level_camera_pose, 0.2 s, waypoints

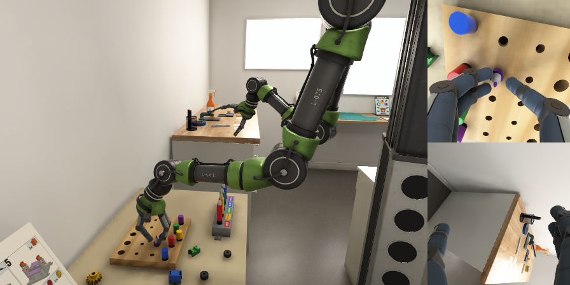R 83 274 1353, -62 54 56, -40 -84 37, 126, tips 0 -75 146, 12 74 147, -12 74 147. L -187 540 769, 6 100 0, -100 6 3, 17, tips 0 18 146, 12 -16 147, -12 -17 147. Base. Camera 594, 0 28 96, 100 0 0
R521568588438554556460416537126t500500500i500500500m500500500 L453635442506600500400506503017t500500500i500500500m500500500 B500500500

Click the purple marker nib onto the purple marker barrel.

R521568589438554556459416536126 L453636442506600500400506503000t500492500i500509500m500509500
